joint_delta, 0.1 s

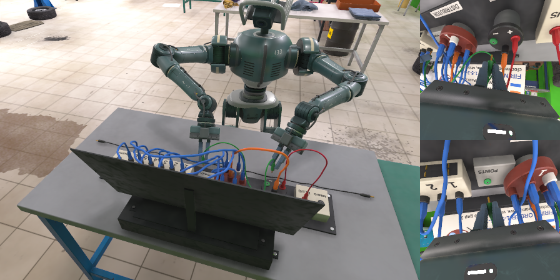R joints 111 47 -124 103 57 -50 74, 599 -247 129, 67 -3 -75, 2 100 -1, 12. L joints 92 22 -93 75 83 -47 15, 647 8 163, 50 -45 -74, 67 75 -1, 11. Torso joints 435. Base. Camera 1252 -186 779, -76 -4 -65, -6 100 1

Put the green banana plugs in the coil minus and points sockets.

R457487489480418533561488 L468493492488466552508489 B500500500
